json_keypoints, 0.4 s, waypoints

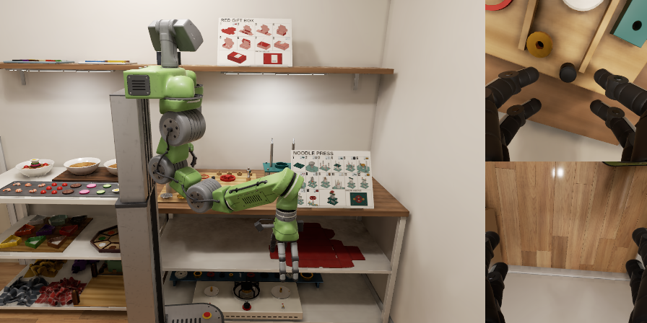R 378 -422 927, 0 0 -100, 0 100 0, 126, tips 18 -74 147, 18 74 147, -18 74 147, -18 -74 147. L 33 794 845, 0 0 -100, -97 -24 0, 54, tips 18 35 146, 18 -35 147, -18 -35 147, -18 35 147. Base. Camera 150 -1282 1522, 11 95 -30, 99 -11 1
{"right": {"points": [378.4, -422.1, 1046.6, 378.2, -495.2, 926.6, 378.2, -349.1, 926.6], "thumb": [18.4, -73.8, 146.7], "index": [18.4, 73.7, 146.7], "middle": [-18.4, 73.7, 146.7], "ring": [-18.4, -73.7, 146.7]}, "left": {"points": [32.6, 794.1, 965.3, -3.3, 785.7, 845.3, 68.3, 803.2, 845.3], "thumb": [18.4, 34.8, 146.4], "index": [18.4, -34.9, 146.8], "middle": [-18.4, -34.8, 146.9], "ring": [-18.4, 34.9, 146.6]}, "base": [0.0, 0.0, 0.000]}

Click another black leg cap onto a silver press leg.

{"right": {"points": [378.4, -422.0, 1046.5, 378.3, -495.2, 926.6, 378.3, -349.1, 926.5]}, "left": {"points": [27.3, 792.6, 965.9, -1.8, 769.4, 846.0, 55.3, 816.1, 845.8], "thumb": [18.4, 34.9, 147.1], "index": [18.4, -35.0, 146.9], "middle": [-18.4, -35.1, 146.9]}, "base": [-0.2, 0.1, 0.000]}
